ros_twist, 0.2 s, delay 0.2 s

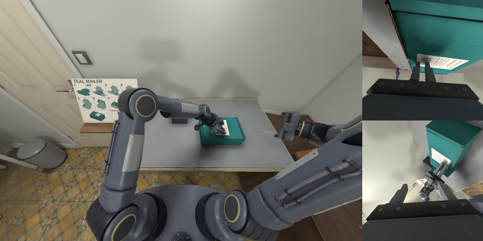R 406 -376 1153, 59 74 -33, -61 14 -78, 79. L 451 -246 1003, 1 -67 -74, 100 1 0, 12. Base. Head 0 50. Camera 49 -2 1587, 64 0 -77, 0 -100 0

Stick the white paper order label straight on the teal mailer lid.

right_twist: {linear: {x: -0.002, y: -0.001, z: 0.000}, angular: {x: 0.00, y: 0.00, z: 0.00}}
right_gripper: {position: 0.079}
left_twist: {linear: {x: 0.078, y: 0.088, z: 0.132}, angular: {x: 0.00, y: 0.00, z: 0.00}}
left_gripper: {position: 0.038}
cmd_vel: {linear: {x: 0.000, y: 0.000}, angular: {z: 0.00}}
head: {pan: 0.00, tilt: 0.00}
